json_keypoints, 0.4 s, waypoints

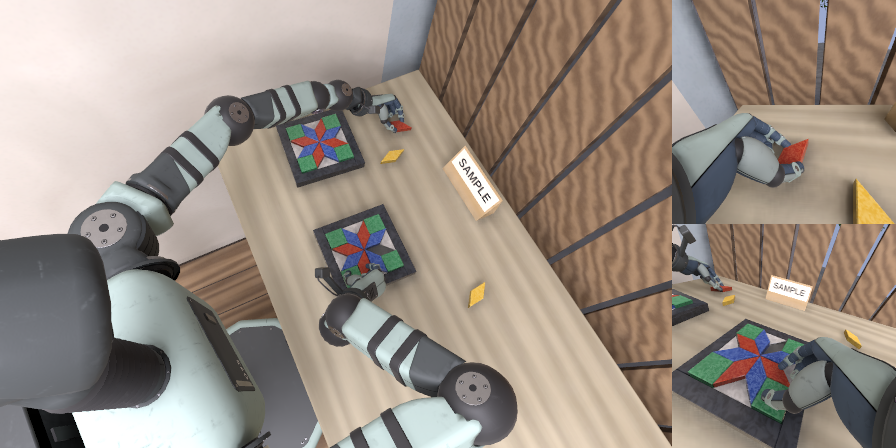R 410 33 48, 10 58 -81, 97 -24 -5, 21, tips 12 16 104, 13 63 106, 5 36 62, -8 34 55. L 727 306 18, 25 -61 -75, -92 -38 0, 13, tips 12 -21 104, 12 -56 105, 5 -38 53, -9 -36 47. Base. Camera 234 -135 906, 21 31 -93, 83 -56 0
{"right": {"points": [397.9, -36.7, 144.8, 390.1, 38.1, 49.2, 429.7, 28.2, 46.9], "thumb": [12.2, 16.1, 104.4], "index": [13.1, 62.6, 105.6], "middle": [5.2, 36.4, 62.0], "ring": [-8.4, 33.6, 55.0]}, "left": {"points": [697.0, 379.4, 108.3, 711.8, 299.8, 18.2, 742.6, 312.5, 18.2], "thumb": [12.0, -21.1, 104.0], "index": [12.4, -56.3, 105.1], "middle": [5.4, -37.7, 52.7], "ring": [-9.1, -35.9, 47.2]}, "base": [0.0, 0.0, 0.000]}

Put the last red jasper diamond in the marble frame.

{"right": {"points": [408.4, -92.8, 174.4, 397.1, -16.4, 79.3, 444.5, -28.2, 76.8], "thumb": [12.2, 11.1, 104.4], "index": [12.1, 68.6, 105.6], "middle": [5.2, 36.2, 61.3], "ring": [-8.3, 33.6, 55.1]}, "left": {"points": [661.0, 343.6, 158.3, 681.7, 266.5, 68.2, 700.3, 274.0, 68.3], "thumb": [13.6, -31.7, 101.8], "index": [13.8, -45.7, 102.4], "middle": [5.4, -37.8, 52.6], "ring": [-9.2, -36.0, 47.2]}, "base": [0.5, -0.3, -0.001]}
